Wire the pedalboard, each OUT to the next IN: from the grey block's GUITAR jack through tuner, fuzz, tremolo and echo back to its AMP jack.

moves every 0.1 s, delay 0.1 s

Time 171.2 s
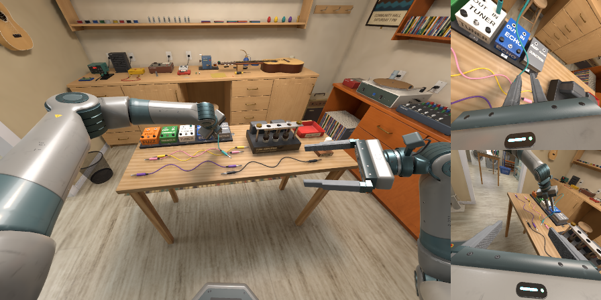C542 R559588330417542536533487593128e633627259 L488620412512584553563452561024e407549335

L508504484461503494500
L506504485464505494500
L504503487468505494500
L504504489472504495500
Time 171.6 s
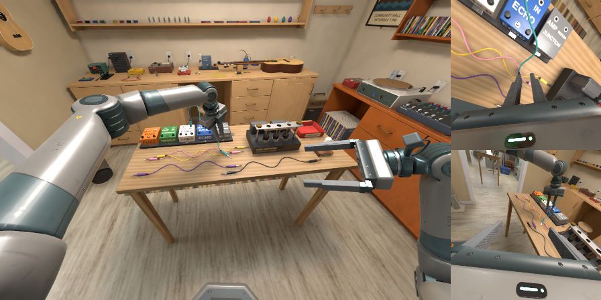C542 R559588330417542536533487593128e633627258 L491623406520598505564483575024e421554339

L503505491476502496500
L503510491482500497500
L503516492489499498500
L502517494
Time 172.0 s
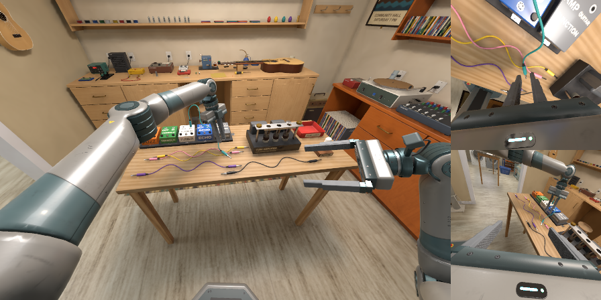C542 R559588330416542536533487593128e633627258 L492626404525595481565498576024e437559340

L501514496498500500500
L501508498
hold
hold
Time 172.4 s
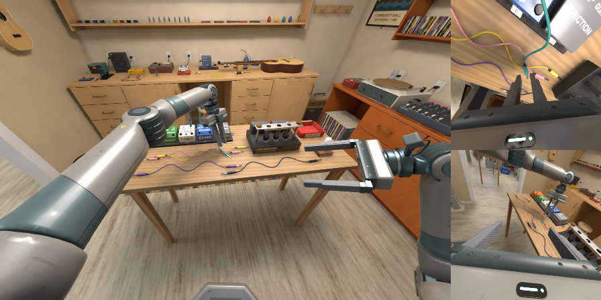C542 R559588330417542536533487593128e633627258 L493630403525595479565500576024e440561340

hold
hold
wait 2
L498498497
hold
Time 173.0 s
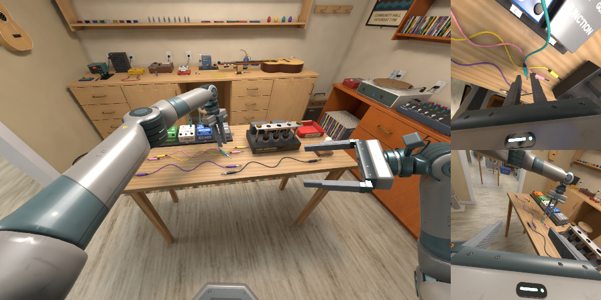C542 R559588330416542536533487593128e633627258 L493630403524595480565500576024e440561340

hold
hold
L501510496
L504520494499499499500
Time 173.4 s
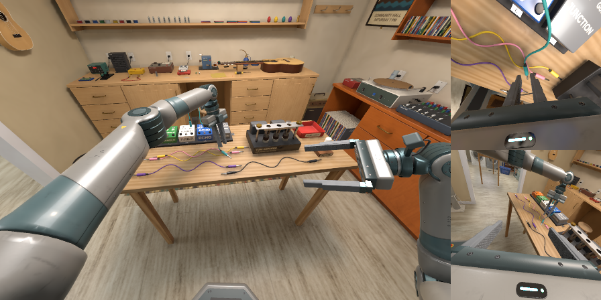C542 R559588330416542536533487593128e633627258 L494632403525595480565500576024e439562340

L505528493
L504527494
L503523495
L502516496
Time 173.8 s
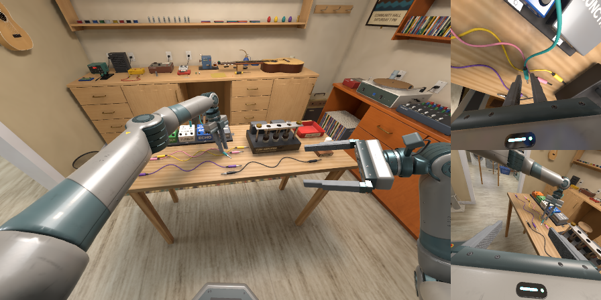C542 R559588330416542536533487593128e633627258 L495640401525594479564500577024e440568339

L501509496
L500504497
hold
hold
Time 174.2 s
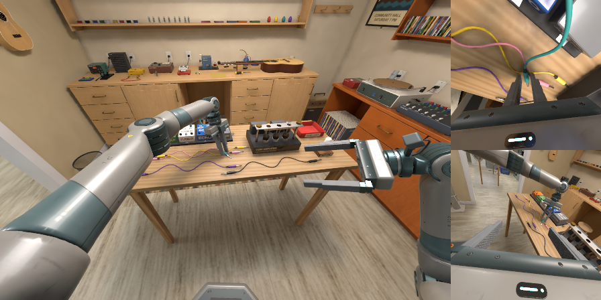C542 R559588330416542536533487593128e633627258 L496643401525594479564500577024e440569339

L499499498500500500476
hold
hold
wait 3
L499487499
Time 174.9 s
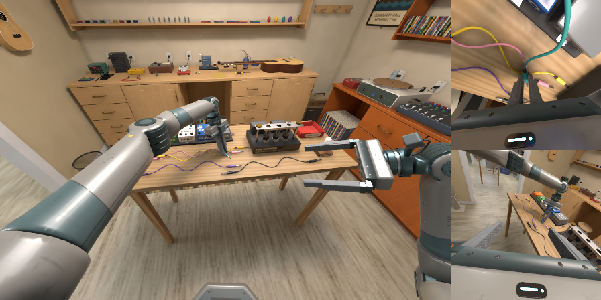C542 R559588330416542536533487593128e633627258 L496643401525594479564500577013e440569339

L499474500502501501500e499483502
L499458504507503504500e493469503
L499449508513505508500
L498447516521508513500
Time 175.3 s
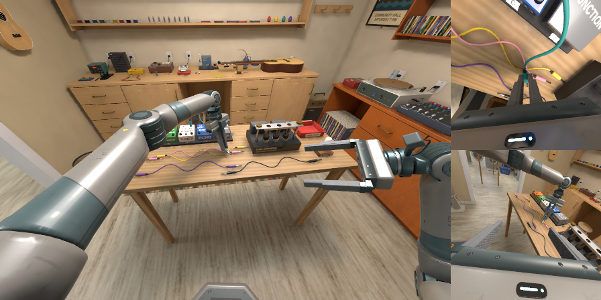C542 R559588330416542536533487593128e633627258 L496631403521597485566498575013e437560340

L499451523527510518500
L500458532531512520500
L500463539532512521500
L500470546532512521500e522473496
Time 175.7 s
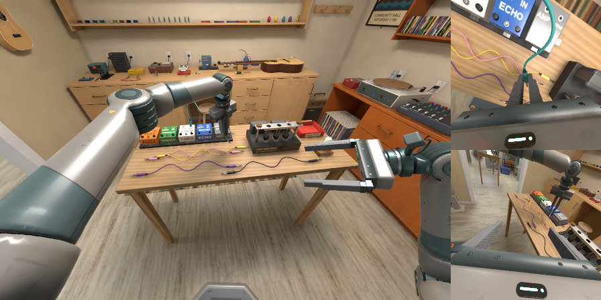C542 R559587330416542536533487593128e633627259 L496616413498599517577490563013e438546340

L500475549532512521500e526481497
L500480552533513521500e525489497
L500485554533513521500e525498497
L499490555533513521500
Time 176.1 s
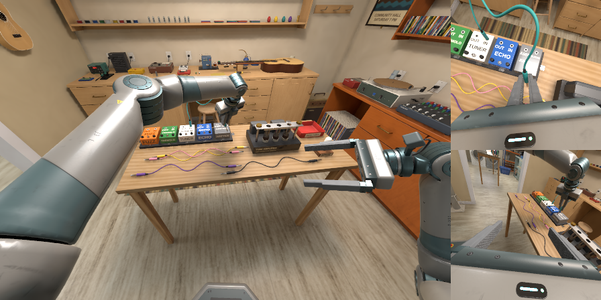C542 R559587330416542536533487593128e633627259 L496609431480582554588491547013e446540339

L498495556532512520500
L499503554528511517500
L499510549522509513500
L498516537514505508500
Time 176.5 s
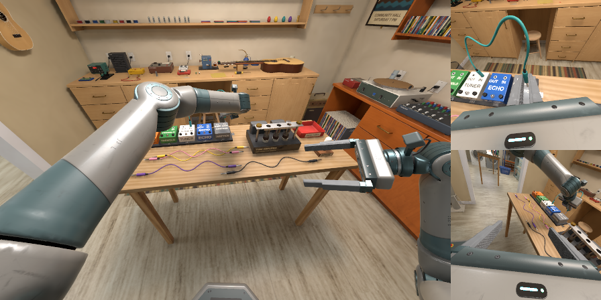C542 R559588330417542536533487593128e633627259 L495609450474554580594497533013e455548338

L498520524508503504500
L498518511503501502500
L498514504
hold
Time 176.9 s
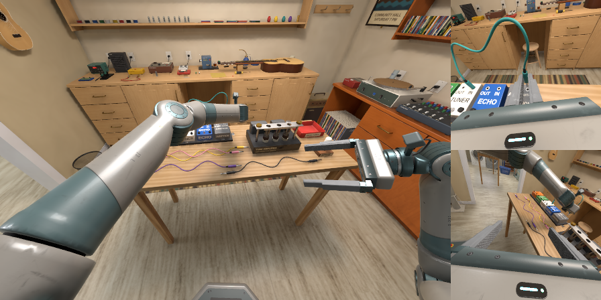C542 R559588330417542536533487593128e633627258 L495616457474548584595499530013e460558338

hold
L498500498
hold
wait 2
L497502498501500500500
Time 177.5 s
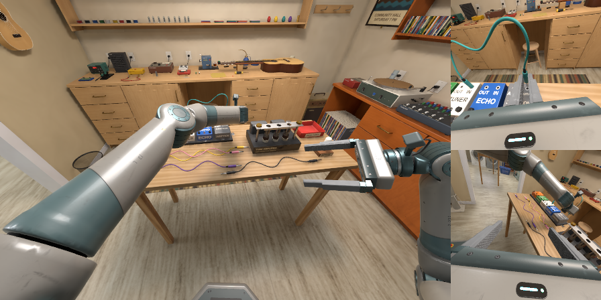C542 R559588330416542536533487593128e633627259 L495616457474548584595499531013e461558338

L497505497
L497509497
L498512498
L499515498
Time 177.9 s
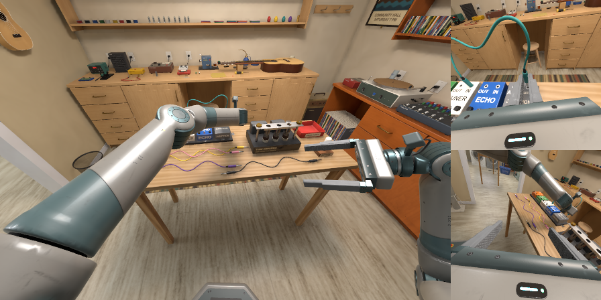C542 R559588330416542536533487593128e633627259 L495620457474547584595499530013e460560338

L499517498
L499517498
L499518498
L499518498
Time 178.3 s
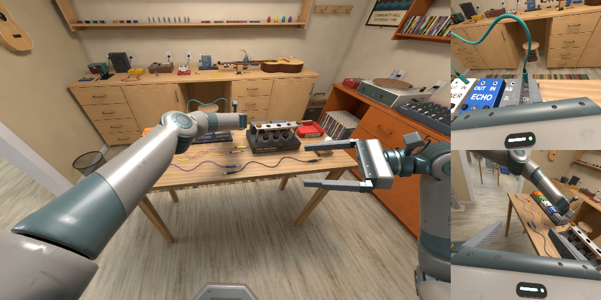C542 R559587330416542536533487593128e633627259 L495624457473546585595499531013e462565337

L499519498
L499519498
L499516498
hold
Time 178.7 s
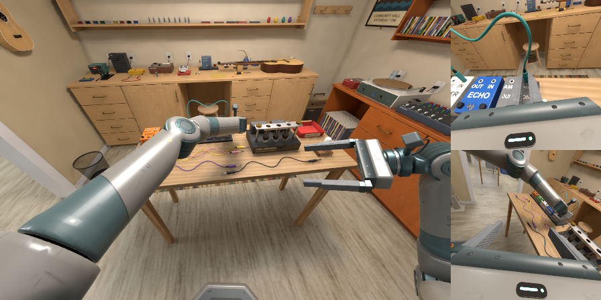C542 R559588330416542536533487593128e633627260 L495627458473545585595499531013e463568337

L499511497
L499504497
L499497497
L499496497
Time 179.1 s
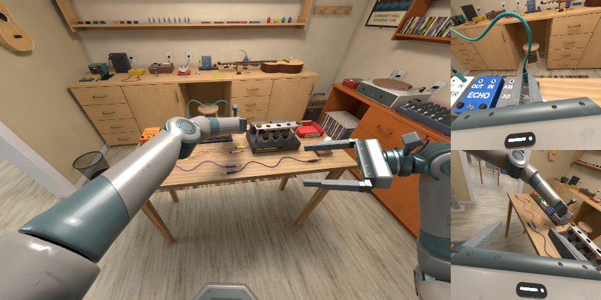C542 R559588330416542536533487593128e633627259 L495627457473546585595499531013e463567337

hold
hold
hold
hold
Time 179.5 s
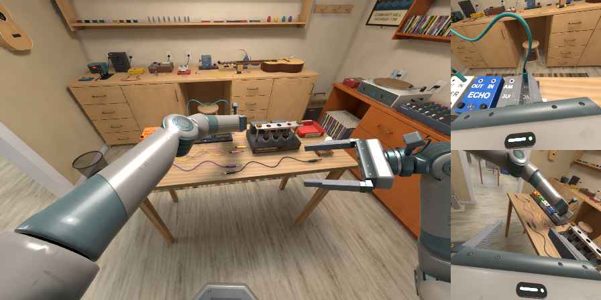C542 R559587330416542536533487593128e633627258 L495627456474548584595499531013e462566336

hold
L499497498500500500511
L499497496
L502494488
L505490478500500499500
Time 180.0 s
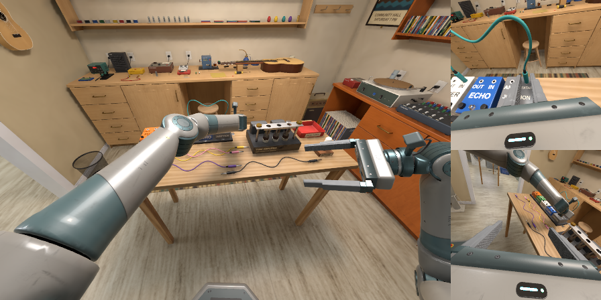C542 R559587330416542536533487593128e633627259 L495626456474548584595499530024e461565337

L508480466501500495500
L511473457502501491500
L511473457502501480500
L510476461501501470500
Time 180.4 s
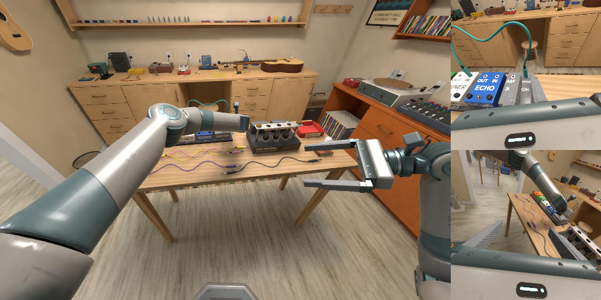C542 R559587330416542536533487593128e633627259 L499618443479548585595489529024e448554340

L508479468499501463500
L507480473497501460500e438499499
L505481474494500459500e439505496
L505481474492500459500e441507493
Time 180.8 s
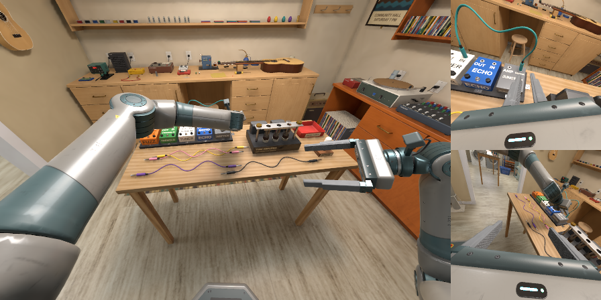C542 R559587330416542536533487593128e633627259 L502613434500554584584454529024e427552339

L503482473488499460500e444512491
L502482473486499461500e449512490
L500485472482498463500e452512488
L498487471479497464500e456511487
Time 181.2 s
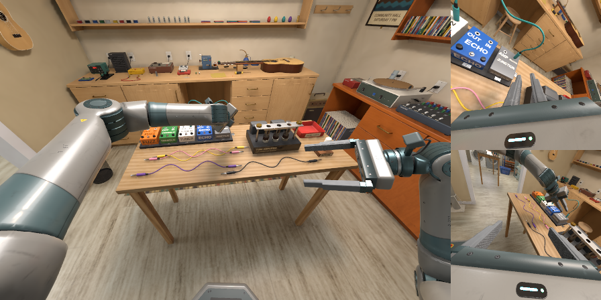C542 R559588330416542536533487593128e633627259 L503607425525559577554426539024e408555336

L496493469476496466500
L493499469474496469500
L492508470471495472500
L492515473469494474500
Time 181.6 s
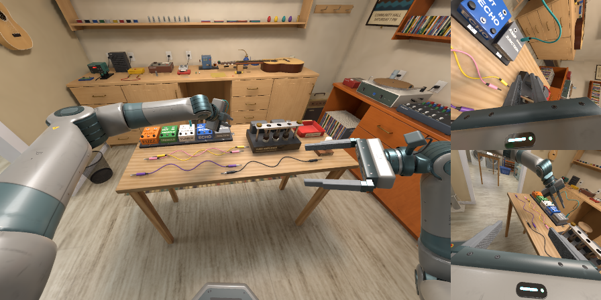C542 R559587330416542536533487593128e633627259 L502605414549565559518427566024e395559331

L493522476467493477500e487519493
L494526479465493480500e492520494
L496528482464492483500
L498531484463492486500
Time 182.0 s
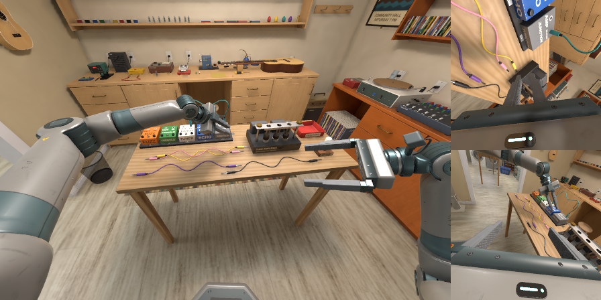C542 R559587330416542536533487593128e633627259 L500613407560570539497453588024e392567329

L501533487466492490500
L502534489470492494500
L503534491478494497500
L505530494487496499500
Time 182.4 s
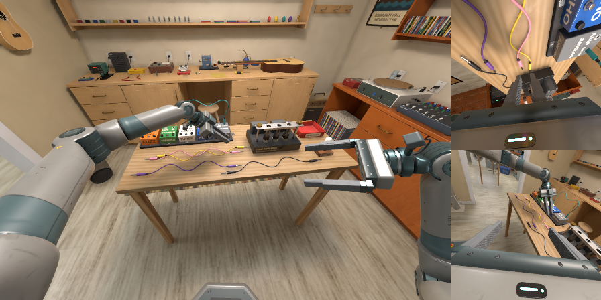C542 R559587330417542536533487593128e633627259 L501626403566573515484495599024e398574330

L505522496494498500500
L504515498
hold
hold
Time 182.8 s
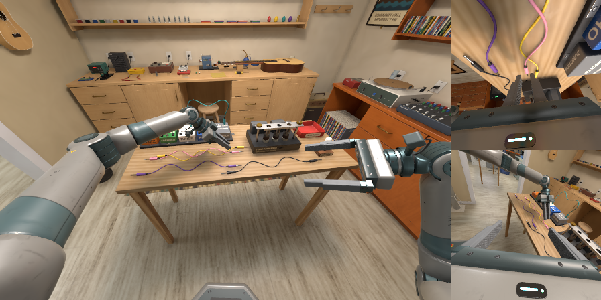C542 R559587330416542536533487593128e633627259 L502632402566574512482500598024e400578331

hold
hold
L499499499
hold
L499499500
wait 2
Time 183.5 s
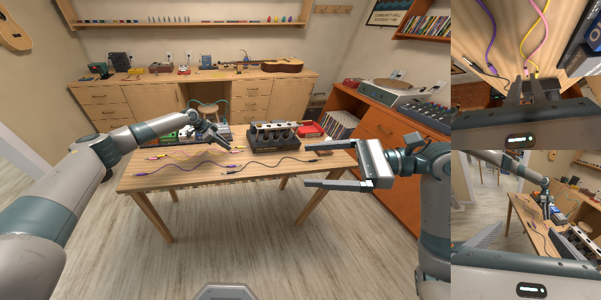C542 R559587330416542536533487593128e633627259 L502633403566574512482500598024e401578331

hold
L508506501
L516514503e521507506
L521521504e526508507
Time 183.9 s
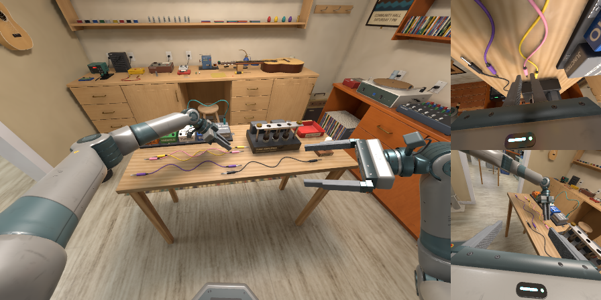C542 R559587330417542536533487593128e633627259 L506636404566574512482500598024e403579332

L519522504e524510505
L514519503
L509513501
L504507501
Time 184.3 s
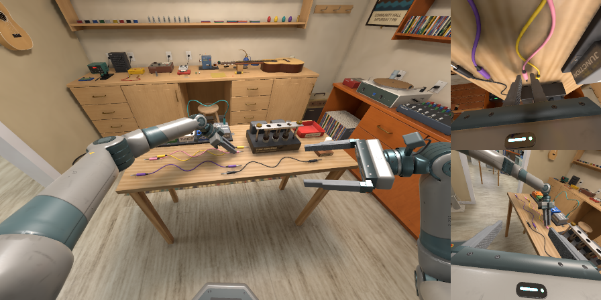C542 R559588330416542536533487593128e633627258 L510642405566574512482500598024e410582333

L502503499
L500501499
hold
hold
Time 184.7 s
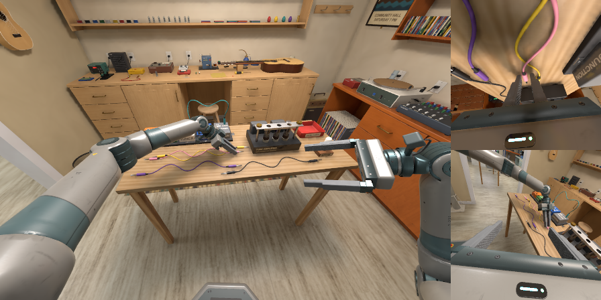C542 R559587330416542536533487593128e633627258 L511643405566574512482500598024e410583333

L499499499500500500476
hold
hold
hold
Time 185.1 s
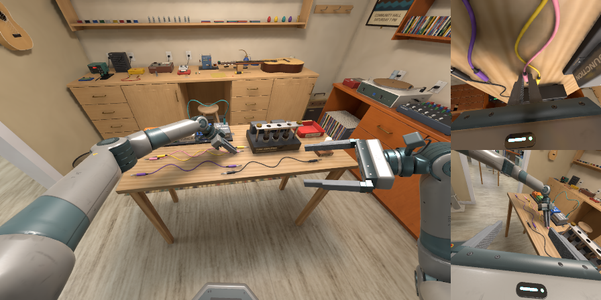C542 R559587330416542536533487593128e633627258 L511643405566574512482500598012e410583333

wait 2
L499487499
L497475500501500500500
L491459503506502501500
L484450505512505503500
L476449510521509505500
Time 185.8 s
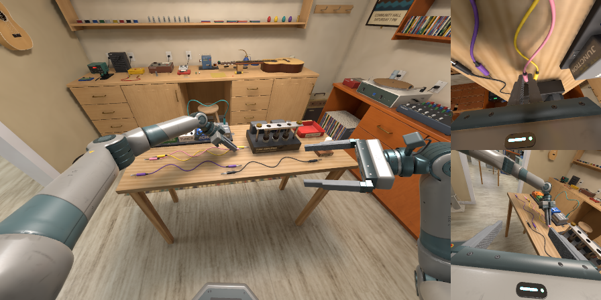C542 R559588330416542536533487593128e633627258 L509635406565574514483496599012e406577333

L470455512528511508500e470472495
L464464515531513511500e468473492
L461470516532513514500
L460475517531514517500
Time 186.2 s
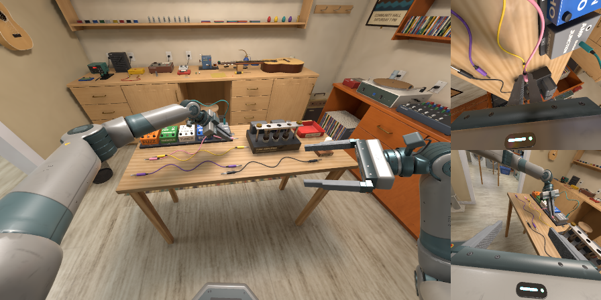C542 R559587330416542536533487593128e633627258 L499620410560574530498464593012e395567331

L459479518530513519500
L458483519528513522500
L456485520527513524500
L455487521525513526500e487479494
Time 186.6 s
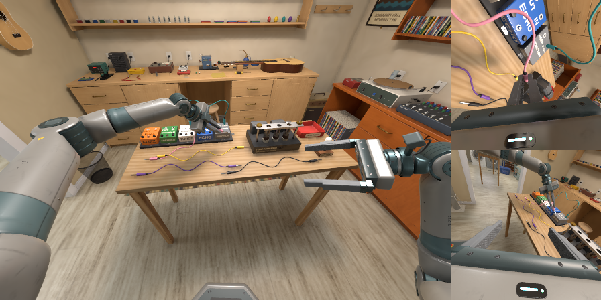C542 R559587330416542536533487593128e633627259 L483613418547573549528434570012e388561327

L455489521523513528500
L455490521521512530500
L455492521518512531500
L455493523516512533500
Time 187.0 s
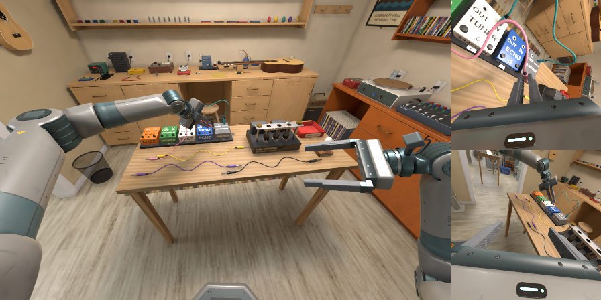C542 R559588330416542536533487593128e633627259 L468610425531572562561435546012e384554326

L454494523513512534500e504481501
L455496523511512535500e509482504
L454496524509511535500e512480505
L453498525506511536500
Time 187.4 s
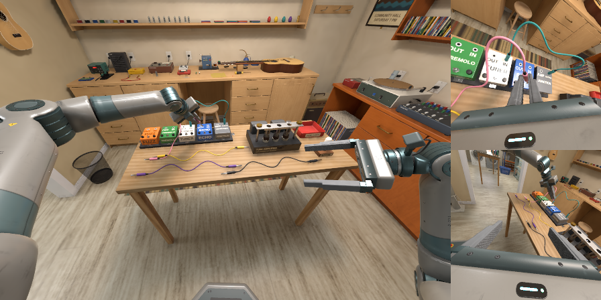C542 R559588330417542536533487593128e633627259 L454609433513572568585457529012e386548326

L452499527503511535500
L453504528501509529500
L457510527500506521500
L467516522500503512500
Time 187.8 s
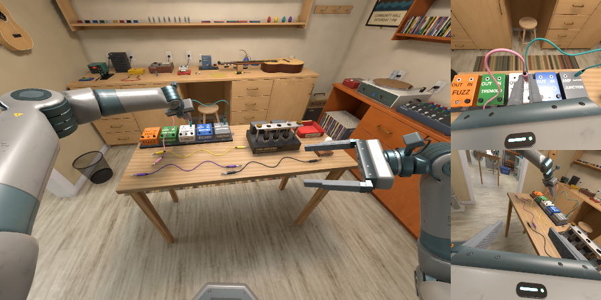C542 R559588330417542536533487593128e633627258 L438609442495571570598492516012e391545329

L479519515500501506500
L489516507
L496511503
L498505500e504504502
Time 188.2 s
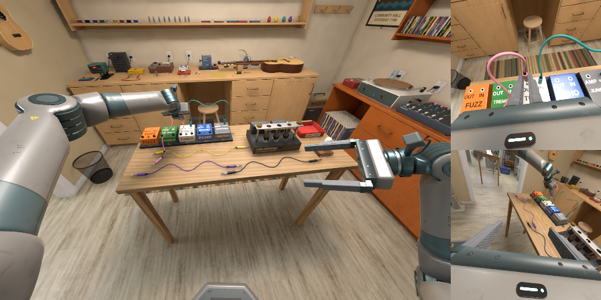C542 R559588330417542536533487593128e633627258 L431616448490571570599500514012e393549330

Le504499501
hold
hold
hold
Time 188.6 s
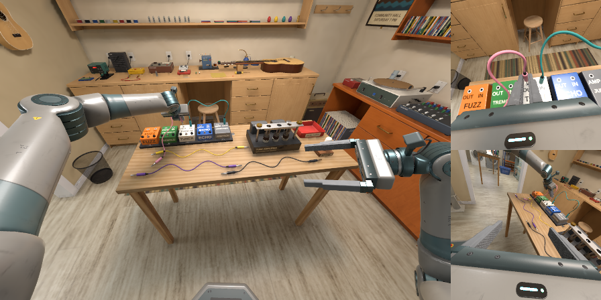C542 R559587330417542536533487593128e633627259 L431616448490570570599500514012e393548330

hold
L500501499
L500504499
L500509499
L500512499
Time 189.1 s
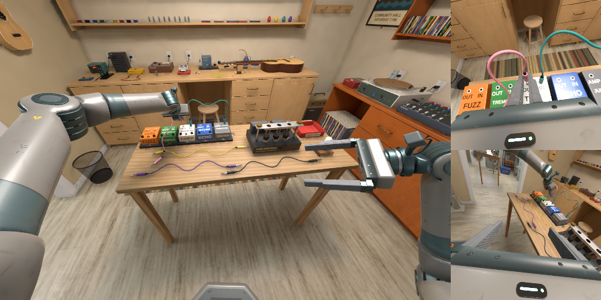C542 R559587330417542536533487593128e633627259 L431618448490571570599500514012e394549330

L500516498
L500517498
L500517498
L500518498
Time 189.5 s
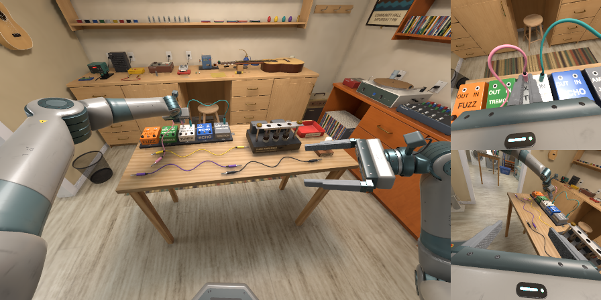C542 R559587330416542536533487593128e633627259 L431622448490570571599500514012e394552331

L499520499
L499519499499500500500
L499521499
L499520499
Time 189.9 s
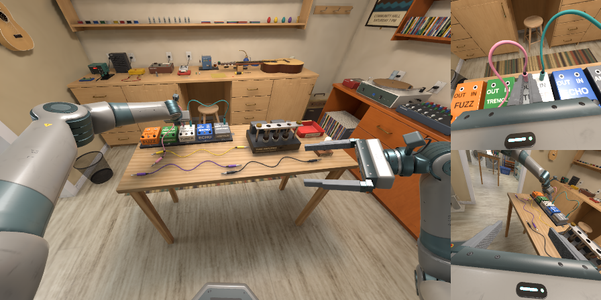C541 R559587330416542536533487593128e633627260 L431625449490569572599500514012e394555332

hold
L499511498
L499504498
L499497498
L499495498
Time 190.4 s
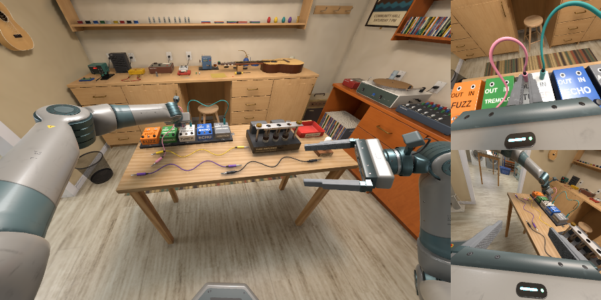C542 R559587330416542536533487593128e633627260 L431626449490569572599500514012e394555331

Le504493502
hold
hold
hold
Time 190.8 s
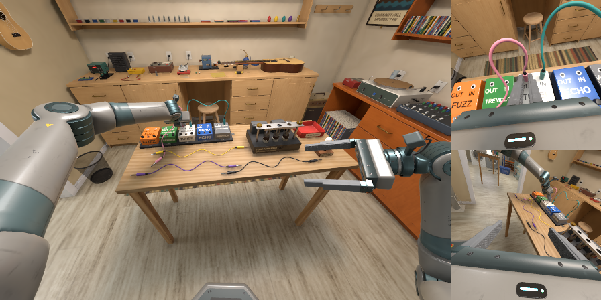C542 R559588330417542536533487593128e633627258 L431627448490571570599500514012e395554331

hold
L500496498500500500512
L499496497
L500492489
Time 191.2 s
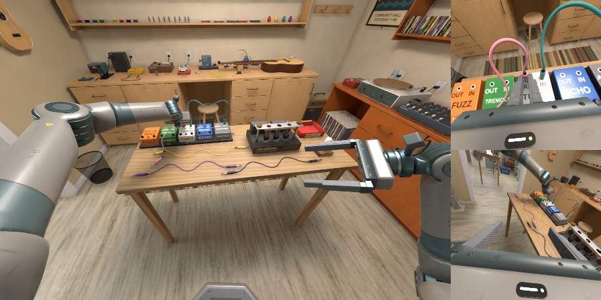C542 R559588330416542536533487593128e633627258 L431626448490571570599500514024e395553331

L501485481
L503471471500500503500
L503460462498502507500
L503455460495505517500
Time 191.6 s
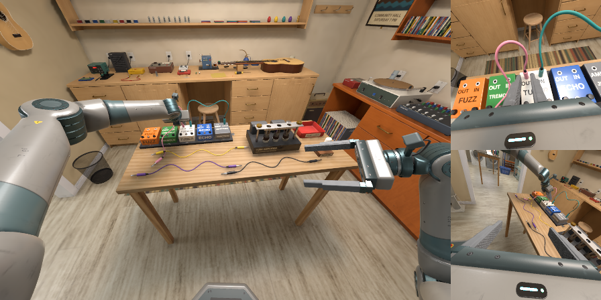C542 R559588330416542536533487593128e633627258 L432620441489570570599502514024e389547327

L502456462490508526500e512455499
L501460467486510533500e528454505
L499462470482511535500e535456506
L495464472479511534500e537461506
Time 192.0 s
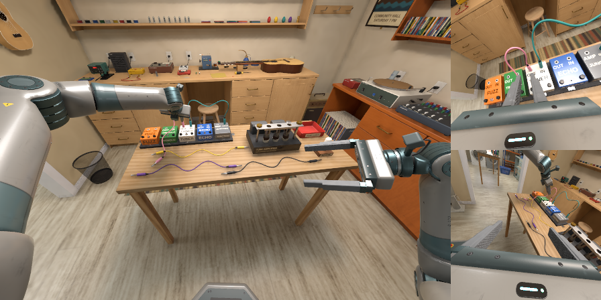C542 R559588330416542536533487593128e633627259 L432605429474572564595532503024e394532328

L492465472476512532500
L488468471474512529500
L483474469471513527500
L479490470469513524500
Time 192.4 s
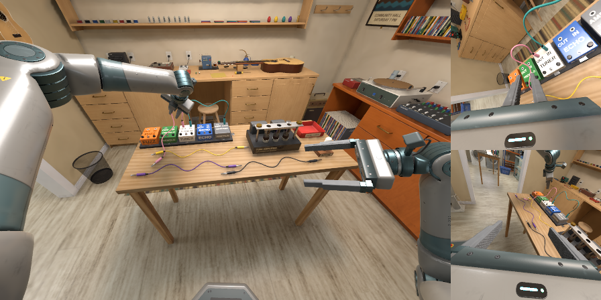C542 R559588330416542536533487593128e633627259 L429593419453575546573563472024e403520328

L476508472467513521500
L477524476466514517500e518512510
L479533481465514514500e521520513
L483538485464515510500
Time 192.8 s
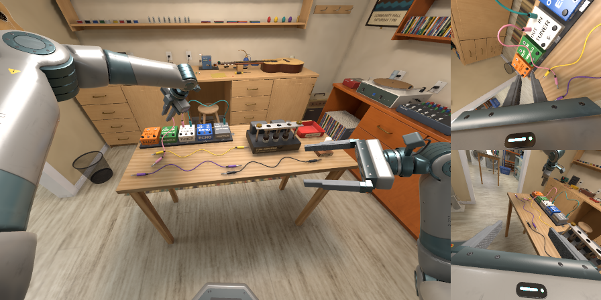C542 R559588330417542536533487593128e633627259 L422597411443577527553560441024e408522330

L485541487463516507500
L487542489463516503500
L488543490464516500500
L489545491468515498500
